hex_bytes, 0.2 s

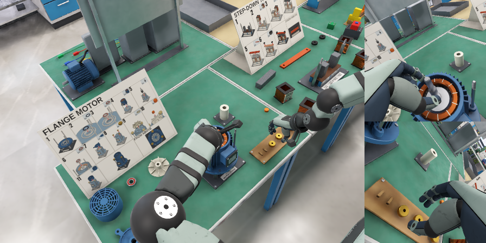R 268 821 586, 0 100 0, -54 0 84, 36, tips 12 15 104, 20 64 105, 5 64 105, -8 34 55. L 35 716 533, 39 88 26, 55 0 -83, 14, tips 13 -21 104, 13 -58 105, 6 -37 55, -9 -35 50. Base. Camera 902, -7 77 64, 100 10 0

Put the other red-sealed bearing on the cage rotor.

8008008008008008008C980080080080080080080080080080080080077582C75180F7EA808CAD8008008008008008008007F9810800804816800800800
